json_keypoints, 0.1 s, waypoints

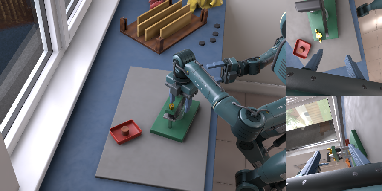R 402 -75 125, 91 41 -1, -1 0 -100, 76. L 496 245 232, 0 -1 -100, -85 53 0, 60. Base. Camera 429 1337 1305, 13 -71 -69, -98 -19 1
{"right": {"points": [292.8, -124.5, 126.3, 402.5, -74.8, 172.9, 401.5, -74.9, 77.3]}, "left": {"points": [495.5, 245.7, 352.1, 461.8, 266.3, 231.9, 529.4, 223.7, 232.3]}, "base": [0.0, 0.0, 0.000]}

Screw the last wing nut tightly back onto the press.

{"right": {"points": [292.8, -124.7, 125.6, 402.3, -75.1, 172.9, 401.7, -74.8, 77.3]}, "left": {"points": [477.8, 273.1, 357.7, 443.5, 293.5, 237.7, 511.5, 251.4, 237.7]}, "base": [-0.1, 0.1, 0.000]}
